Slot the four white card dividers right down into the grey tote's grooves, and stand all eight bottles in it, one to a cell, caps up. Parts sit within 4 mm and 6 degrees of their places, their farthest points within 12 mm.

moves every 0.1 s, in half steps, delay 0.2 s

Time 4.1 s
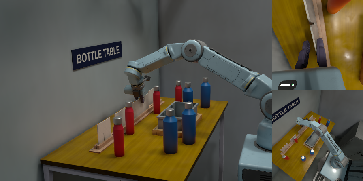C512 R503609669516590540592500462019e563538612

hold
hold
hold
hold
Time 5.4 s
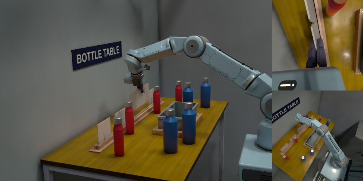C512 R504589668516590540592500462002e565532608

R515394489
R528404477
R542424468e545436479
R553462459
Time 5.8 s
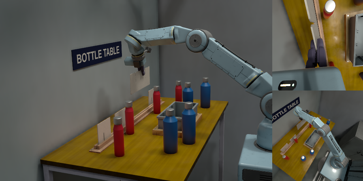C512 R507566666516590540593500462002e569524604

R557500454
R561520450
R570522442
R578524436
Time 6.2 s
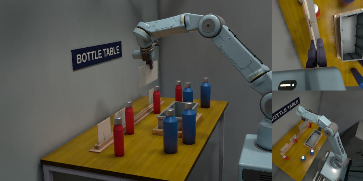C512 R519564656516590540593500462002e582508598

R581526433
R582528434
R582528434
R578534436
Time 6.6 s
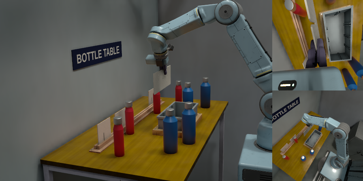C512 R537569642516590540593501462002e597496588

R563550447
R545558465
R523552483
R508538494
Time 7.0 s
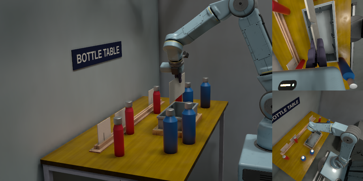C512 R551579630516590540592500462002e605491581

R500518497
hold
R500498500
hold
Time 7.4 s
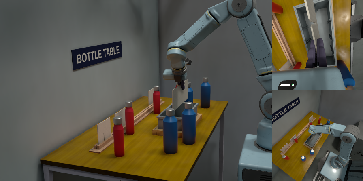C512 R552584629516590540592500462002e604492582

hold
R500514500
R500528500
R500534500
R501530499
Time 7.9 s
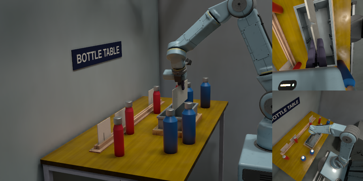C512 R552586630516590540592500462002e602492583

R501534499
R500542500
R500556500
R500566500
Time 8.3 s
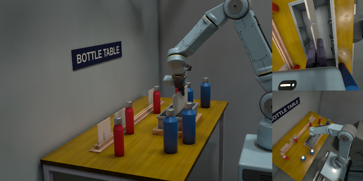C512 R552593629516590540592500462002e599494585

R500566500
R500558500e470524524
R501540501
R501524501
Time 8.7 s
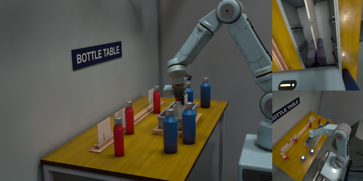C512 R552606629516591539593500462002e592499590

R500512500
hold
hold
R500500500
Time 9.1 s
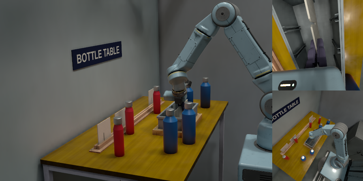C512 R552610629516590540592500462002e590500591

hold
hold
hold
R500500500500500500513
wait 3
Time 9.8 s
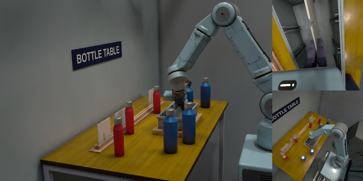C512 R552610629516590540592500462006e590500591

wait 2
R504500498
R510494498
R508464497
R500432497
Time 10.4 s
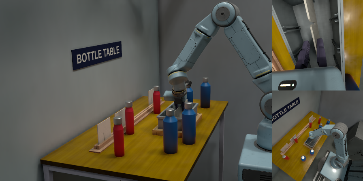C512 R552610629516590540592500462019e591500590

R478414494
R455414490497500500500
R430426483496500502500
R414444477496500502500
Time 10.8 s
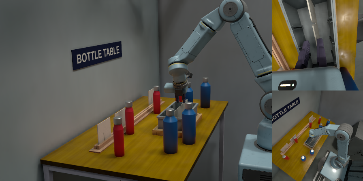C512 R550595628516590540592500462019e598495585

R402462475
R398474474496500502500
R395478474496500502500
R395478474496500502500
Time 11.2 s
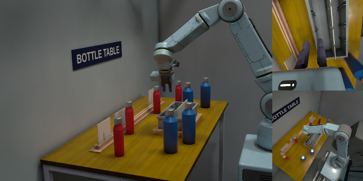C512 R531584623515592537593500462019e590499585

R395480474496500502500
R396482475496500502500
R395486474496500502500
R395496474496500502500
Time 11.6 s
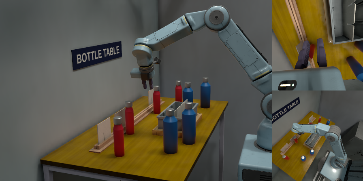C512 R508579618514593534592500462019e575508585

R405524477497500503500
R417554480497500503500
R442576487
R468582493
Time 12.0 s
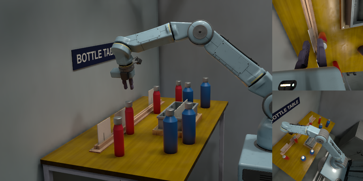C512 R487581612513594531592500462019e558524584

R486568498
R496544499
R500520500
hold
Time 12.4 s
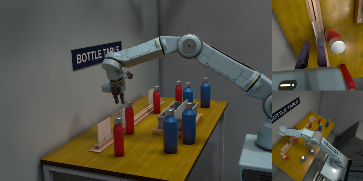C512 R480596611513594531592500462019e552532584

hold
hold
R496506486
R490512472
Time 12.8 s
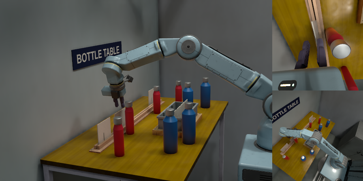C512 R480598611512594531592500462019e552532584

R485526463e487518491
R484534464
R486538477
R491534492
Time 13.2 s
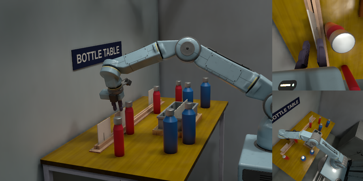C512 R478603604512594531592500462019e550535582

R496526502
R497518503
R497510500
hold
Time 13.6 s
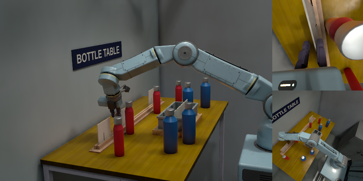C512 R476608603512594531592500462019e548539582

hold
R500498500500500500481
hold
R500500500
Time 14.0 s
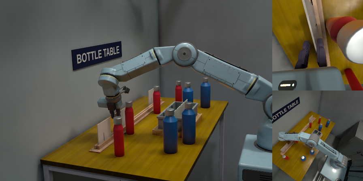C512 R476609603512594531592500462018e547539582

hold
hold
hold
hold
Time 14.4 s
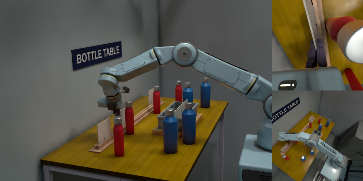C512 R476609603512594531592501462002e547539582

hold
R500480500
R501456501
R503428505500504500500
R506412511499506499500
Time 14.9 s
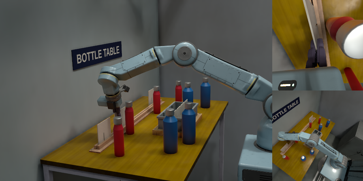C512 R476604603512594531592501462002e548537581

R513404528500514500500
R523412544500524500500
R531432559500532500500
R534454567499536499500
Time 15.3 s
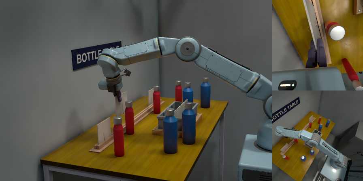C512 R479585609515594529588501452002e551533581

R536474571499538499500
R536488571500538500500
R540494567501538499500
R541498560501538499500
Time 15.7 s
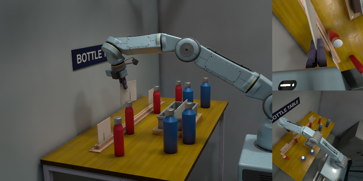C512 R486578624523595523571500430002e552534588

R543500551500536500500
R548498542500538500500
R552496532500538500500
R552498522500538500500
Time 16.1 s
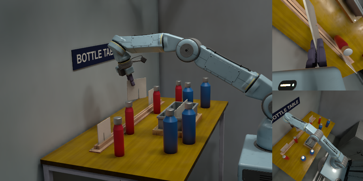C512 R496577635528595516548500413002e556534595

R558498513500538500500
R561498506500538500500e545452516
R563498495499536499500
R566498486499536499500
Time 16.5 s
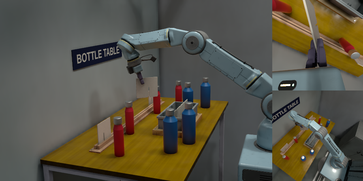C512 R508577639532595507522500402002e564525598

R570496479500538500500
R572498473500538500500
R575500470500538500500
R573502469500536500500
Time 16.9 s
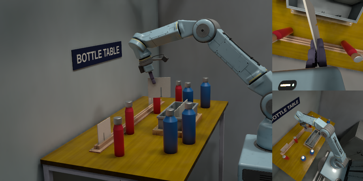C512 R521577635532595499497500400002e573516598

R569506470500536497500
R562512472499532499500
R543518479500522500500
R526518488500514500500
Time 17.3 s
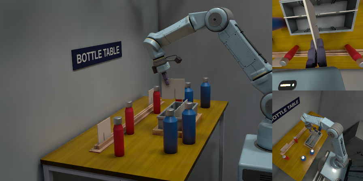C512 R538579628531594489468500405002e587503593

R511514496
hold
hold
hold
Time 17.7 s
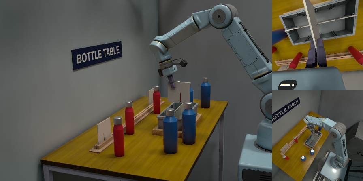C512 R542582626530594487462500408002e589502592

R497512500
R497526500
R499534501
R500532500
R500528500
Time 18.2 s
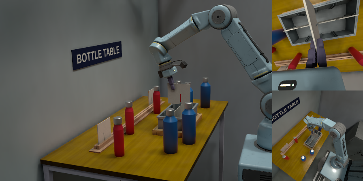C512 R542585626530594487462500408002e587503593

R500528500
R500540500
R500550500
R500558500
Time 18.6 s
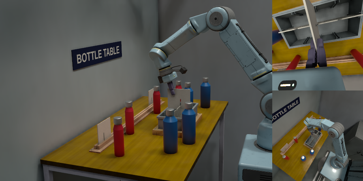C512 R542591626531594487462500407002e585505595

R500562500
R500560500
R500554500501500501500
R500540500
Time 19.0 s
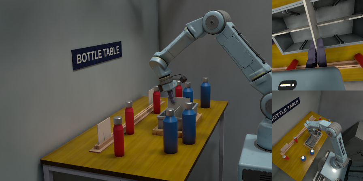C512 R542603626531594487462500408002e581509598

R500526500
hold
hold
R500500500500500500500
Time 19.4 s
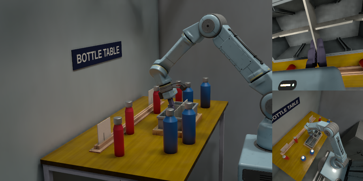C512 R542610626531594487462500408002e579511599

hold
hold
hold
R500500500500500500513
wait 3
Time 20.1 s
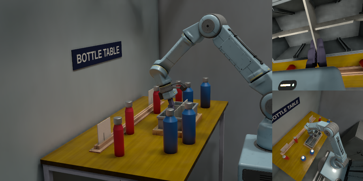C512 R542610626530594487462500408008e579511599

hold
hold
R497500495
R495494490
R497464492
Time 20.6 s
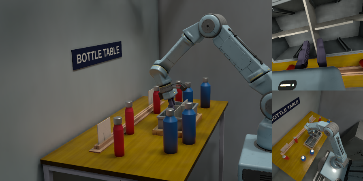C512 R542610626530594487462500408019e579511599

R495432493500502500500
R475422480501514501500
R451428465501526501500
R436448454500534503500
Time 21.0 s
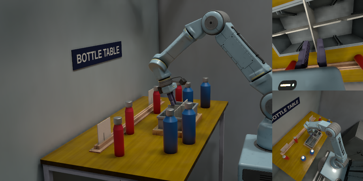C512 R539598623529595487458500409019e582507594

R433468452500536503500
R430482449501538501500
R429490448501538501500
R429494451502538504500
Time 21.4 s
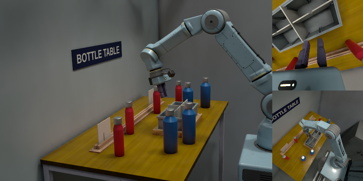C512 R525589613524595481436501424019e578507589

R429496451502538504500
R429498448501538501500
R430500449501538501500
R429502451503540503500
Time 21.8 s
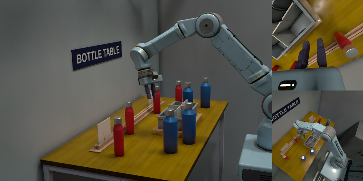C512 R509588602516596477417500445019e571511585

R430500452503538503500
R430500452503538503500
R430500452501538501500
R429500451503538500500
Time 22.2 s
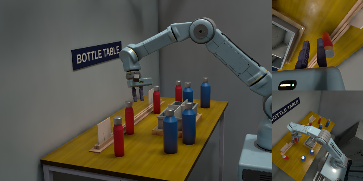C512 R494588592507597475404500472019e563516579

R429504451504538501500
R429504451504538501500
R430506452503538500500
R429512453501538501500
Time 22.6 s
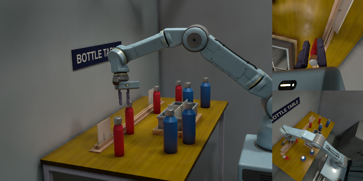C512 R479589581500597477400500500019e555524572

R430516452501538501500
R435522456503536500500
R441532458503532500500
R460536473501522501500
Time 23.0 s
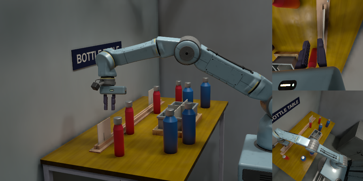C512 R465591572495598479403500525019e548532567

R479532487501512501500
R493518496
hold
hold
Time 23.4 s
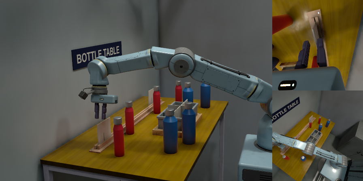C512 R458598567492598481408500539019e542544563

hold
R501516501
R504532501
R508542499
R507542498500502500500
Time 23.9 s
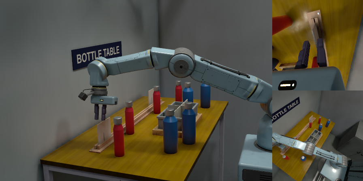C512 R458600567492598481408500539019e542543563

R507534498
R506522500
R503508500
hold
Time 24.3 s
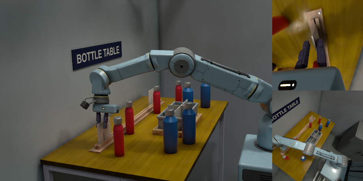C512 R460608567492598481408500539019e542543562

R500500500
R500500500500500500481
R500500500
hold
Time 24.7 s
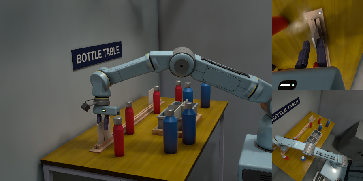C512 R460609567492598481408500539019e542543562

hold
hold
hold
hold
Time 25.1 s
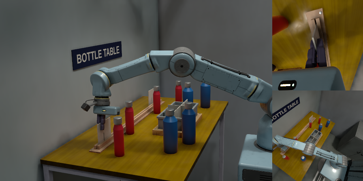C512 R460609567492598481408500539002e542543562

hold
R500482500
R503460500500498500500
R514434502500494500500
R530426505500486500500
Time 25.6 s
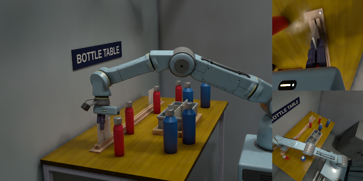C512 R460607567492598481408500539002e543541562

R554442508500476500500
R573466508500468500500
R581480508500464500500
R581484508500462497500
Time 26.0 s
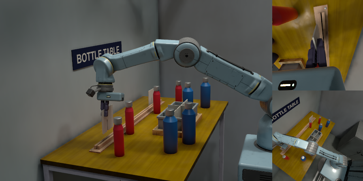C512 R469594568494598480404499526002e551527563

R579486511500464497500
R579486514501464499500
R579484516500464500500
R578484518500462500500
